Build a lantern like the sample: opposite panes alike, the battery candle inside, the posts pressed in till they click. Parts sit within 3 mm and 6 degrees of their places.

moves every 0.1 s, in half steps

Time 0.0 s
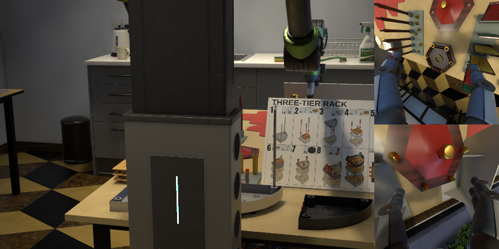C513 R607591773513588546524452584126t500425646i512574647m488574647e580543679 L501591804513588546476548416126t500575645i512426647m488426647e474543710

R499498498t500501500i500499500m500499500 L499498498t500499500i500501500m500501500
R499490498504494499500t500509500i500491500m500491500 L479502509497506502500t500491500i500509500m500509500
R499476496512484497500t500512500i500488500m500488500 L450508526492518505500t500488500i500512500m500512500
R500464493519476492500t500511500i500489500m500489500 L419514541488528510500t500489500i500511500m500511500
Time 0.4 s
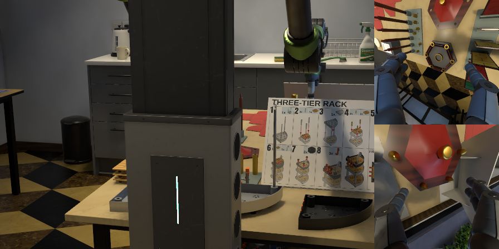C513 R607589773512586550520449584111t500435646i512563647m488563647e580544678 L496592807514589543470545416112t500565646i512436647m488436647e473542712

R498458494524472489500t500510499i500490499m500490499 L399518547484534513500t500489500i500511500m500511500
R498456494526470488500t500511500i500489500m500489500 L387518543485536514500t500489500i500511500m500511500
R499458496526470488500t500511500i500489500m500489500 L381516533485538517500t500489500i500511500m500511500
R501456494524470486500t500512500i500488500m500488500 L378512518486538519500t500489500i500511500m500511500
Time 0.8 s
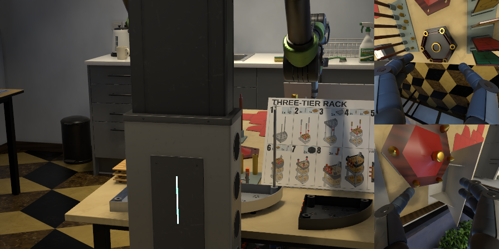C513 R607582773507577563503437578086t500448646i512551647m488551647e578549672 L478596814514594532450535421086t500552646i512449647m488449647e468531723

R502454492522470483500t500511500i500489500m500489500 L379508501486538519500t500489500i500511500m500511500
R502454489520470482500t500511500i500489500m500489500 L380506481488538518500t500489500i500511500m500511500
R501452490518468481500t500512500i500488500m500488500 L383502464489538519500t500489500i500511500m500511500
R502452484516468480500t500512500i500488500m500488500 L387498448490538521500t500495499i500504499m500504499
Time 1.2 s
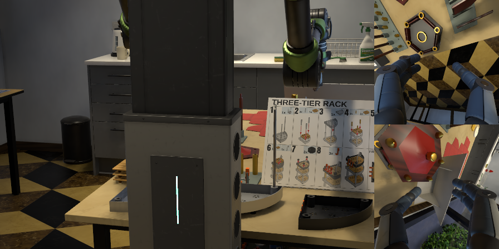C513 R607575772503569572483429569058t500462646i512537647m488537647e578553667 L459597811511597523431524432060t500539646i512462647m488462647e461529725

R501450480513468477500t500506499i500496499m500496499 L393494436491538523500t500481496i500515498m500515498
R502456470511466476500t500520495i500485497m500485497 L400490424493538522500t500495499i500504499m500504499
R501462458505466475500t500506499i500495499m500495499 L406486418493536522500t500482496i500515498m500515498
R501474447502466474500t500516496i500486498m500486498 L410484413494536523500t500507502i500496501m500496501
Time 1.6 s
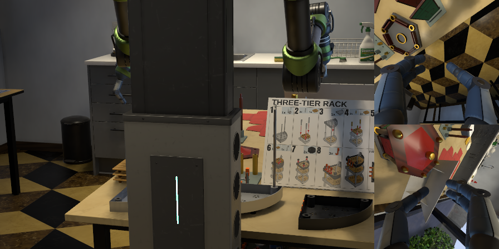C513 R607568768498565576461430560033t500476644i512526645m488526645e577556662 L442596800503599517416512448035t500525643i512473645m488473645e456542714

R499484441497464473500t500492502i500504501m500504501 L413480411494536523500
R498494435492464474500 L418474408497538524500
R495500434489464472500 L420468407497538524500
R492506436485464474500i500504501m500504501 L423464405498538523500t500501500
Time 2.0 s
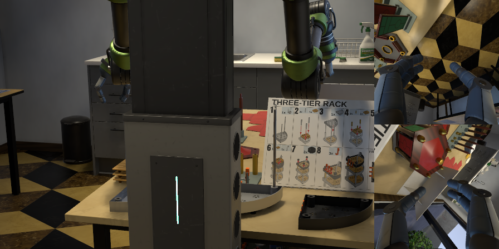C513 R606567759493568573442438553042t500470645i512529646m488529646e575559656 L430592787495599515407501464052t500535646i512466647m488466647e453553700

R490508437482464473500 L427458404499538524500
R487510439479464475500 L430452405501538523500
R485510441477466477500 L434444407501538523500
R482510443476466478500 L438436409503538522500
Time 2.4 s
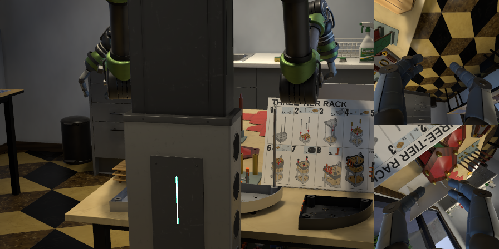C513 R604569748490578562422455544045t500469645i512531647m488531647e573562651 L416584770485597518402487488053t500535646i512466647m488466647e452561684

R480512444475466480500 L445428412504538524500
R479510447475466480500 L448422414505536523500
R478510448476466482500 L452416416508536523500
R476510449475466483500 L454410420510538522500
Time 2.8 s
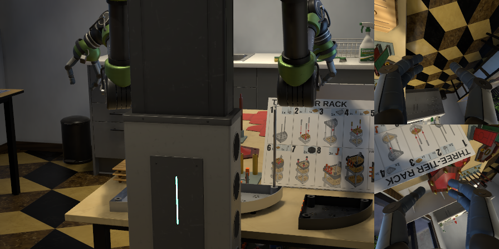C513 R600571739488587548411470533045t500469645i512531647m488531647e571563648 L408571757478594525403475508053t500535646i512466647m488466647e452566669

R474510450475464483500 L458406422510538522500
R474510450476464485500 L462404424510538519500
R474510450476464485500 L464406428510536519500
R473510451477464487500 L470430436511532517500
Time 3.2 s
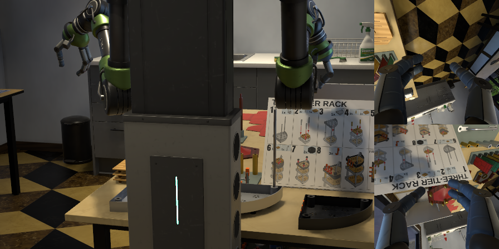C513 R596573731488594533403482517045t500469645i512531647m488531647e569564645 L401556745474590536411464526053t500535646i512466647m488466647e452568659

R471508452477462487500 L477466450510528515500
R471510452478462488500 L487494466507520510500
R471510452478462488500
R471510452481462489500
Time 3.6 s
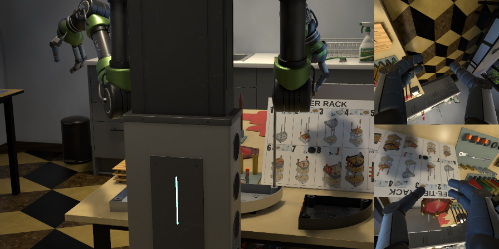C513 R591574723489598518401490498045t500469645i512531647m488531647e567565642 L399554740474587542416458534053t500535646i512466647m488466647e455568651

R470510450482460490500
R469508449485458491500
R469508449485458491500
R466506448487458492500 L499500496
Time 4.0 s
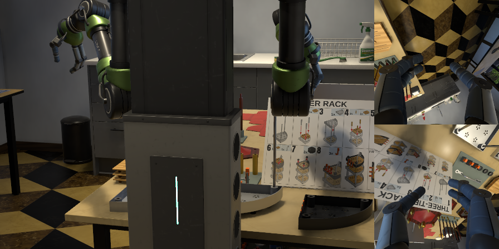C513 R587576716492599508403494478045t500469645i512531647m488531647e564567636 L399554740474587542416458535053t500535646i512466647m488466647e455568650

R465506447490458492500
R465504447493456493500
R467502445493456493500
R467492450496454493500
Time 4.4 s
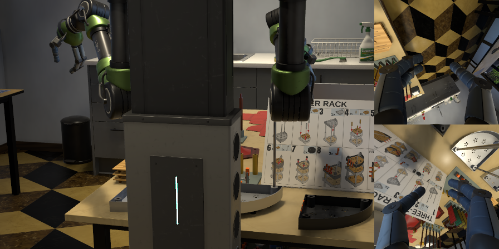C513 R580577706496600500412496453045t500469645i512531647m488531647e563568627 L399554740474587542416458535053t500535646i512466647m488466647e455568650

R473478458497454495500
R484478475499454496500
R497488492501456494500
R504500502502464496500
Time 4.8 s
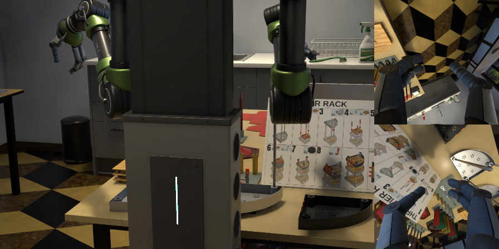C513 R578574702499600499427499432045t500469645i512531647m488531647e562568621 L399554740474587542416458535053t500535646i512466647m488466647e455568650

R505502504502478496500
hold
hold
hold
hold
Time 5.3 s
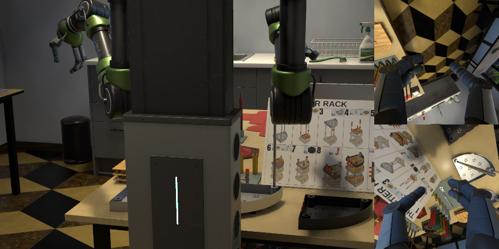C513 R578575703500600500432500427045t500469645i512531647m488531647e562568620 L399554740474587542416458535053t500535646i512466647m488466647e455568650

hold
R501500497
R501500494 L499498496
hold
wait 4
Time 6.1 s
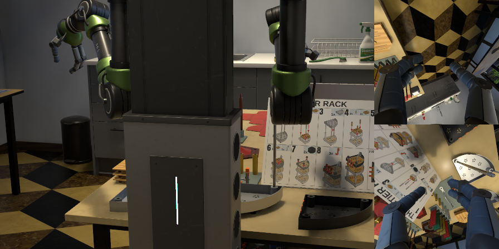C513 R578575703500600500432500427045t500469645i512531647m488531647e562568619 L399554740474587542416458535053t500535646i512466647m488466647e455568650

B498500496
B496499490
B493498483
B491497476
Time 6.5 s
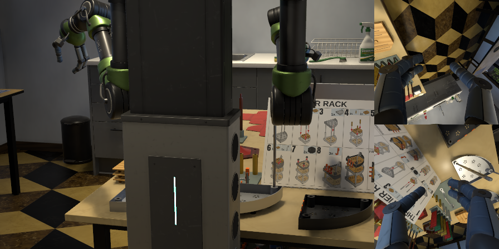C513 R580575700500600500430500428045t500469645i512531647m488531647e562568616 L401554741475587542417458536053t500535646i512466647m488466647e456568650

B488497469
B485497463
B482496457
B480496452
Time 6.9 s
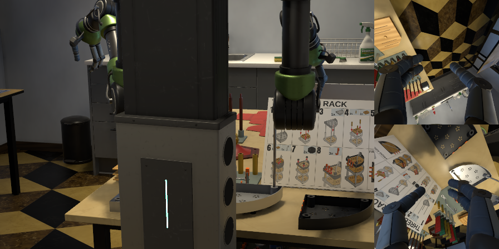C513 R588575686500600500424500436045t500469645i512531647m488531647e561568603 L414554744479587545421458544053t500535646i512466647m488466647e460568648

B478495446
L500498497 B476495441
B474495436
B473495432
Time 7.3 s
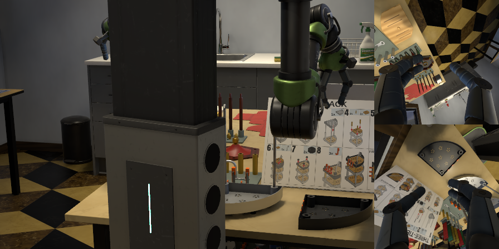C513 R599575657500600500412500452045t500469645i512531647m488531647e557568582 L440554748488587548431458559053t500535646i512466647m488466647e465568645

B471494428
B470494425
B468494422
B467494419
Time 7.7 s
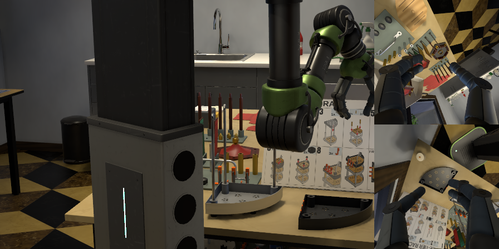C513 R605575621500600500404500473045t500469645i512531647m488531647e547568558 L470554745499587550446458573053t500535646i512466647m488466647e472568639

B467494417
B467494417
B466494417
B466494416
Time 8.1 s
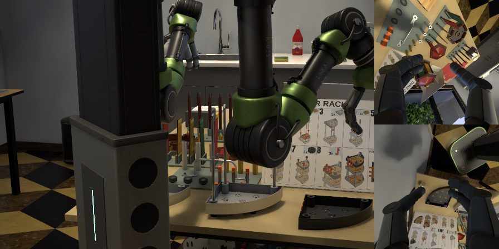C513 R602575585500600500400500495045t500469645i512531647m488531647e529568534 L498554736510587549464458583053t500535646i512466647m488466647e477568632

B466494416
B467493417
B467493419
B468494422
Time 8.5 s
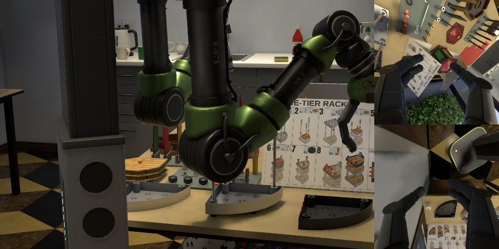C513 R587575542500600500403500523045t500469645i512531647m488531647e506568515 L530554716523587544488458590053t500535646i512466647m488466647e480568623

B469495425
R496498502500500500500 B471495427
B473495431
B474495435
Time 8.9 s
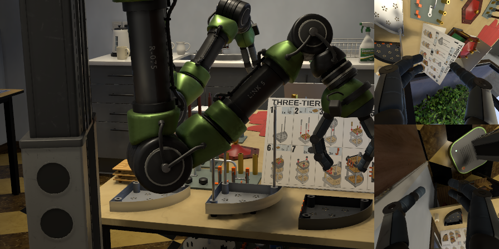C513 R567575512500600500410500544045t500469645i512531647m488531647e482568504 L550554695532587537509458590053t500535646i512466647m488466647e481568615

B476495440
B478495445
B480495450
B482496456
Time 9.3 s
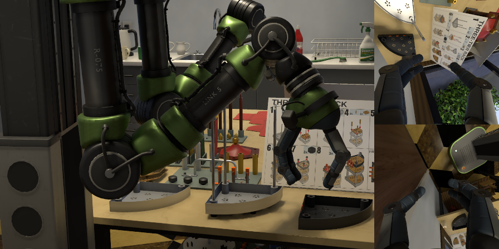C513 R547575493500600500419500559045t500469645i512531647m488531647e463568499 L562554676538587531524458587053t500535646i512466647m488466647e480568609

B485497462
B487497469
B490497475
B493498481
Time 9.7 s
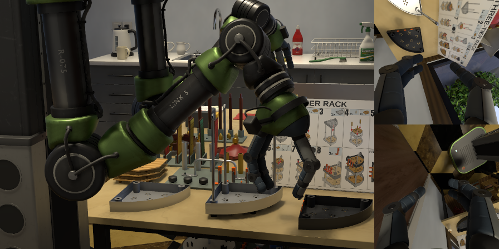C513 R536575484500600500425500566045t500469645i512531647m488531647e451568498 L567554665541587528532458585053t500535646i512466647m488466647e479568605

B496499488
hold
hold
hold
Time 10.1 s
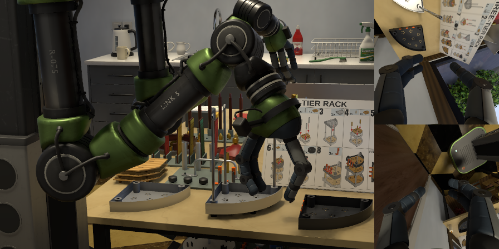C513 R532575481500600500427500568045t500469645i512531647m488531647e449568498 L569554661542587526534458584053t500535646i512466647m488466647e479568605

hold
hold
hold
E506499
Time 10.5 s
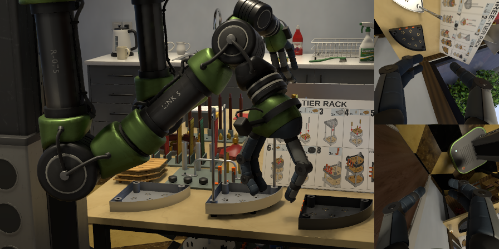C513 R532575482500600500427500568045t500469645i512531647m488531647e449568498 L569554661542587526534458584053t500535646i512466647m488466647e479568605

E527495
E559489
E593482
E619477
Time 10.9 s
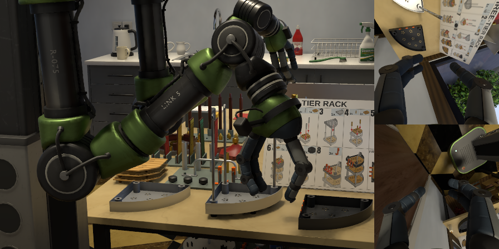C513 R532575482500600500427500568045t500469645i512531647m488531647e449568498 L569554661542587526534458584053t500535646i512466647m488466647e479568605

E631475
E628476
E609480
E578486
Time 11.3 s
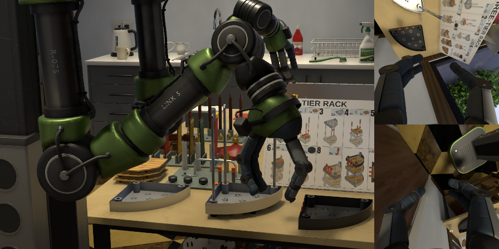C513 R532575482500600500427500568045t500469645i512531647m488531647e449568498 L569554661542587526534458584053t500535646i512466647m488466647e479568605

hold
hold
hold
hold
